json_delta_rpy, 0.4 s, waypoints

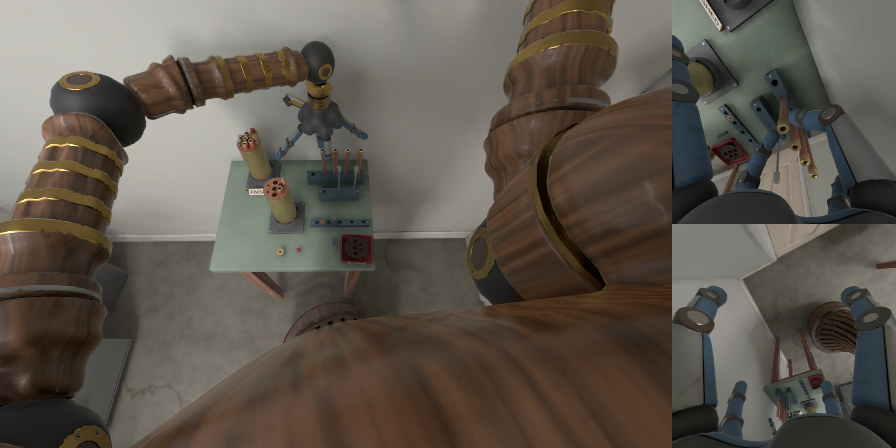R 108 -751 427, 0 0 -100, 0 100 0, 195, tips 0 -110 179, 109 0 179, 0 109 179, -109 0 179. L 642 -201 182, 0 0 -100, 100 -8 0, 27, tips 0 23 179, 146 0 158, 0 -23 179, -143 0 160. Base. Camera 94 -28 827, 39 -16 -91, -37 -93 0

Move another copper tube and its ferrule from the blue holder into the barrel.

{"right": {"position": {"x": -0.1, "y": 0.0, "z": 0.1}, "rotation": {"roll": 0.0, "pitch": -0.1, "yaw": 0.0}}, "left": {"position": {"x": -0.9, "y": 0.9, "z": -1.1}, "grip": 0.11, "thumb": {"thumb_x": 0.0, "thumb_y": -5.0, "thumb_z": 0.0}, "index": {"index_x": 0.1, "index_y": 0.0, "index_z": 0.2}, "middle": {"middle_x": 0.0, "middle_y": 5.0, "middle_z": 0.0}, "ring": {"ring_x": -3.0, "ring_y": 0.0, "ring_z": -2.0}}, "base": {"forward": 0.0, "left": -0.1, "turn_left": 0.0}}
